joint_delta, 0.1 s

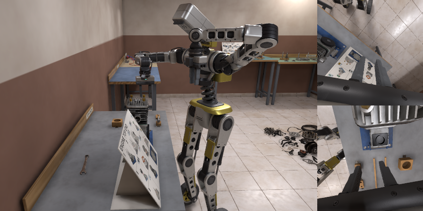R joints 82 47 -83 120 -94 94 3, 371 -158 1014, 0 -1 -100, 94 -35 0, 42. L joints -18 122 39 121 -55 88 -134, 330 270 1181, 0 0 -100, 0 100 0, 24. Torso joints 479. Base. Camera 1028 1144 1431, -48 -82 -32, -87 50 0

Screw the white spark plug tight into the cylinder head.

R462553474553454464296501 B500500500
